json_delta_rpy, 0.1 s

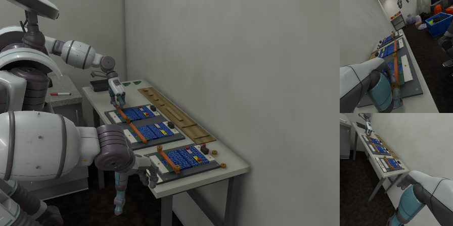R 297 -531 195, 0 0 -100, 83 56 0, 119, tips 21 -14 152, 30 130 154, 6 130 155. L 543 444 21, 1 -1 -100, -28 96 -1, 7, tips 26 -39 132, 27 -76 135, 9 -56 78. Base. Camera 41 -1286 824, 39 82 -42, 91 -42 2

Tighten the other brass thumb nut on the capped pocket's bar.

{"left": {"position": {"x": -0.6, "y": -0.5, "z": 0.4}, "rotation": {"roll": 0.2, "pitch": 0.1, "yaw": -7.7}, "grip": 0.00}}
